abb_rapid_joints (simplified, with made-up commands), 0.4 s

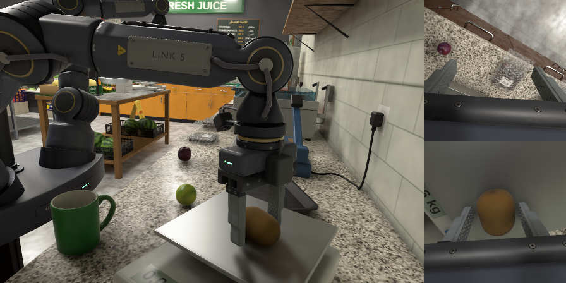R joints -2 60 3 35 -26 84 46, 677 -228 121, 6 -5 -100, 64 77 0, 66. L joints 2 -14 -28 82 -24 98 -12, 234 492 332, 0 0 -100, -41 91 0, 110. Torso joints 528. Camera 674 -585 341, -18 95 -26, 98 20 4
T_ROB_R: MoveAbsJ [-2.3,59.8,3.2,35.4,-25.8,83.6,46.0], v10, fine, tool0;
T_ROB_R: g_MoveTo 66.3;
T_ROB_L: MoveAbsJ [2.4,-13.6,-27.5,82.1,-23.7,98.5,-11.9], v10, fine, tool0;
T_ROB_L: g_MoveTo 110.0;
Set_torso [528.4];

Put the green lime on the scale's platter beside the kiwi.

T_ROB_R: MoveAbsJ [-2.5,59.4,3.3,35.1,-25.8,84.3,45.5], v20, fine, tool0;
